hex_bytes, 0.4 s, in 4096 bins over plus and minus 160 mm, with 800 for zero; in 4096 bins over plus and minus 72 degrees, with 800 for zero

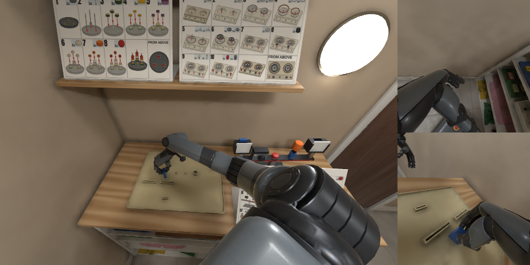R -191 712 478, -1 100 0, -96 -1 -29, 8, tips 17 35 124, 25 61 124, 6 59 125, -13 40 59. L -358 932 -129, 41 60 69, 81 -59 3, 96, tips 17 13 122, 29 -106 123, 6 -107 125, -18 -107 121. Base. Head -40 42. Camera 1657, 0 67 74, 100 0 0

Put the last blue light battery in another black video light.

7FE7FE7C2800800800FFF8008008008008008008008008007FF80D7EE800800800800800800000800800800800800800800800800800800800800800800800800
